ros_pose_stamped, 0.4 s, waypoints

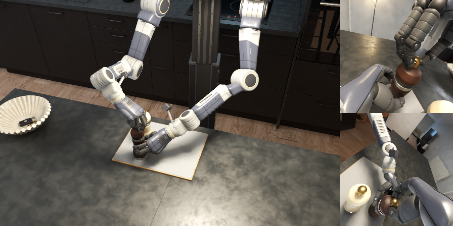R 526 -211 1098, 0 -1 -100, 26 97 -1, 25, tips 14 27 124, 24 67 125, 6 67 125, -10 41 65, -21 40 58. L 526 -206 994, -21 -80 -56, -97 25 0, 40, tips 15 -20 124, 23 -75 125, 6 -75 125, -10 -43 56, -22 -42 51. Base. Camera 1462 131 2014, -74 -16 -66, -18 98 -3
right_pose: {position: {x: 0.5257, y: -0.2110, z: 1.0981}, orientation: {x: 0.132, y: 0.991, z: -0.004, w: 0.000}}
right_gripper: {position: 0.0254}
right_thumb: {thumb_x: 0.0144, thumb_y: 0.0268, thumb_z: 0.1242}
right_index: {index_x: 0.0241, index_y: 0.0673, index_z: 0.1250}
right_middle: {middle_x: 0.0062, middle_y: 0.0671, middle_z: 0.1252}
right_ring: {ring_x: -0.0096, ring_y: 0.0409, ring_z: 0.0653}
right_little: {little_x: -0.0213, little_y: 0.0399, little_z: 0.0584}
left_pose: {position: {x: 0.5261, y: -0.2061, z: 0.9936}, orientation: {x: 0.540, y: -0.699, z: 0.287, w: 0.371}}
left_gripper: {position: 0.0399}
left_thumb: {thumb_x: 0.0150, thumb_y: -0.0202, thumb_z: 0.1240}
left_index: {index_x: 0.0234, index_y: -0.0747, index_z: 0.1251}
left_middle: {middle_x: 0.0059, middle_y: -0.0754, middle_z: 0.1247}
left_ring: {ring_x: -0.0099, ring_y: -0.0429, ring_z: 0.0561}
left_little: {little_x: -0.0220, little_y: -0.0421, little_z: 0.0507}
base: {forward: 0.0000, left: 0.0000, turn_left: 0.000}

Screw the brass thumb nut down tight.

right_pose: {position: {x: 0.5267, y: -0.2112, z: 1.0987}, orientation: {x: -0.254, y: 0.967, z: 0.000, w: -0.001}}
right_gripper: {position: 0.0191}
right_thumb: {thumb_x: 0.0155, thumb_y: 0.0339, thumb_z: 0.1232}
right_index: {index_x: 0.0231, index_y: 0.0653, index_z: 0.1250}
right_middle: {middle_x: 0.0061, middle_y: 0.0640, middle_z: 0.1242}
right_ring: {ring_x: -0.0096, ring_y: 0.0402, ring_z: 0.0647}
right_little: {little_x: -0.0213, little_y: 0.0389, little_z: 0.0594}
left_pose: {position: {x: 0.5260, y: -0.2061, z: 0.9926}, orientation: {x: 0.540, y: -0.698, z: 0.286, w: 0.372}}
left_gripper: {position: 0.0249}
left_thumb: {thumb_x: 0.0165, thumb_y: -0.0532, thumb_z: 0.1130}
left_index: {index_x: 0.0217, index_y: -0.0586, index_z: 0.1216}
left_middle: {middle_x: 0.0061, middle_y: -0.0589, middle_z: 0.1199}
left_ring: {ring_x: -0.0101, ring_y: -0.0423, ring_z: 0.0560}
left_little: {little_x: -0.0214, little_y: -0.0412, little_z: 0.0510}
